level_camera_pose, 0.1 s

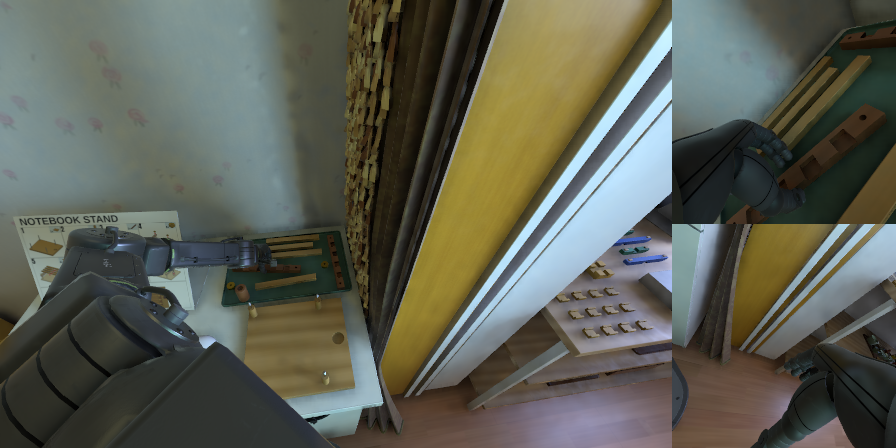R 312 862 -94, -3 100 -9, 31 10 94, 81, tips 13 -10 103, 18 89 104, 3 90 105, -11 90 102, -24 88 86. L -231 714 528, 0 100 0, -2 0 -100, 32, tips 13 -17 104, 19 -62 105, 6 -62 105, -8 -34 56, -17 -33 50. Base. Head 35 45. Camera 1493, 0 70 71, 100 0 0
R578716227497600491531510594081t500500500i500500500m500500500r500500500l500500500 L442678382500600500498500400032t500500500i500500500m500500500r500500500l500500500 B500500500 E500500

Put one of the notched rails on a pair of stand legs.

L442682382500600500498500400032l499500499 E499500
